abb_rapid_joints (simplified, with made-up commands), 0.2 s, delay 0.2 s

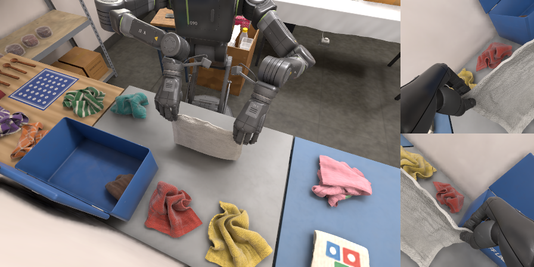R joints 103 11 -96 81 57 -73 76, 605 30 996, 12 0 -99, 99 2 12, 0, tips 13 38 125, 17 51 126, 4 51 125, -12 47 122, -28 49 109. L joints 72 41 -45 83 59 -73 10, 639 255 997, 12 -4 -99, -94 32 -12, 0, tips 16 -36 125, 19 -52 126, 4 -51 125, -12 -47 122, -28 -49 109. Torso joints 260. Base. Camera 978 214 1514, -53 -13 -84, -24 97 0
T_ROB_R: MoveAbsJ [103.3,11.1,-96.1,81.5,57.1,-72.9,76.1], v10, fine, tool0;
T_ROB_R: g_MoveTo 0.0;
T_ROB_R: Set_thumb [13.2,37.6,125.1];
T_ROB_R: Set_index [16.9,51.4,125.6];
T_ROB_R: Set_middle [4.4,50.7,124.8];
T_ROB_R: Set_ring [-12.4,47.3,121.9];
T_ROB_R: Set_little [-27.6,48.9,109.1];
T_ROB_L: MoveAbsJ [71.5,41.2,-45.0,82.8,59.3,-72.6,10.5], v10, fine, tool0;
T_ROB_L: g_MoveTo 0.0;
T_ROB_L: Set_thumb [15.8,-36.4,125.3];
T_ROB_L: Set_index [18.8,-51.6,125.9];
T_ROB_L: Set_middle [4.1,-50.5,124.9];
T_ROB_L: Set_ring [-12.4,-46.5,122.1];
T_ROB_L: Set_little [-28.0,-49.0,109.3];
Set_torso [260.4];
Set_base [0.0,0.0,0.0];

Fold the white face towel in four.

T_ROB_R: MoveAbsJ [100.4,9.1,-96.0,72.8,58.6,-69.4,70.2], v200, fine, tool0;
T_ROB_R: Set_thumb [17.4,62.7,115.0];
T_ROB_R: Set_index [19.3,37.1,120.0];
T_ROB_R: Set_middle [4.7,45.1,121.9];
T_ROB_R: Set_ring [-12.4,48.0,121.8];
T_ROB_R: Set_little [-27.7,49.2,109.1];
T_ROB_L: MoveAbsJ [73.0,36.3,-46.7,73.5,58.5,-71.1,6.4], v200, fine, tool0;
T_ROB_L: Set_thumb [17.5,-62.1,114.9];
T_ROB_L: Set_index [19.8,-37.9,120.5];
T_ROB_L: Set_middle [4.5,-44.8,122.2];
T_ROB_L: Set_ring [-12.5,-46.5,122.1];
T_ROB_L: Set_little [-27.9,-49.8,109.3];
Set_base [0.2,0.0,0.0];
